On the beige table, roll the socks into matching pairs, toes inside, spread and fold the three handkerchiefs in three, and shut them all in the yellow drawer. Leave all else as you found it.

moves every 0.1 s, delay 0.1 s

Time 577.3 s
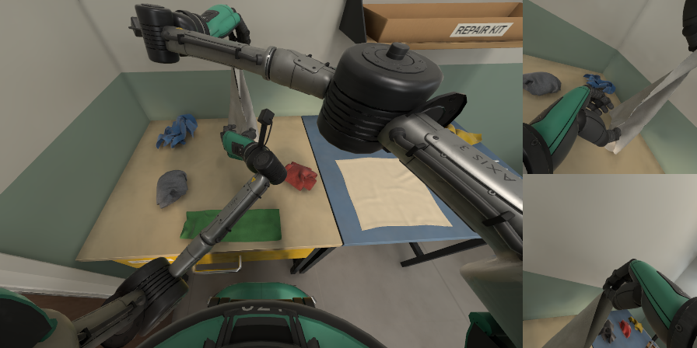C552 R484539384535574557538433563000t515549620i522555625m504554625r487550622l472552609e532527298 L485585360511535593599500489040t515481624i521426625m504426625r487425622l472423610e451599255 E500546

L502510512t500498500i500501500m500501500r500501500l500501500
L501510512t500496500i500502500m500501500
L501509512t500501500m500502500r500502500
L502509512t500497500m500501500l500502500
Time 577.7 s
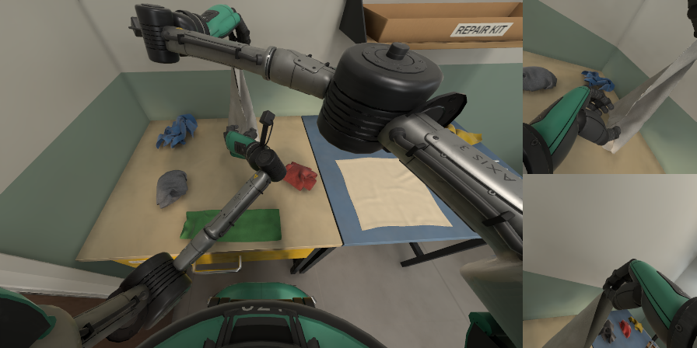C552 R484539384535574557538433563000t515549620i522555625m504554625r487550622l472552609e532527297 L486590365511535593599500489035t515477624i521427625m504427625r487426622l472424610e452598257 E500546

L502509512500501500500t500501500m500501500
hold
L500502502
hold
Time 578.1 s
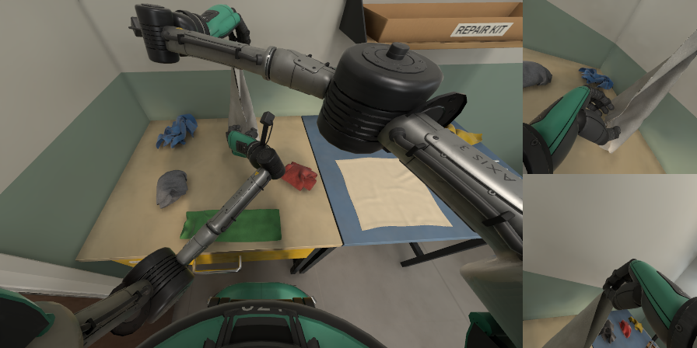C552 R484539384535574557538433563000t515549620i522555625m504554625r487550622l472552609e532527297 L486592369511535593599500488035t515478624i521428625m504428625r487428622l472426610e453597259 E500546

hold
L500500501r500501500l500501500
L500501502t500495499i500502500m500501500r500502500l500502500
Lt500498500m500502500l500501500
L500501501t500495500i500502500l500501500
Lt501490498i500505499m500503499
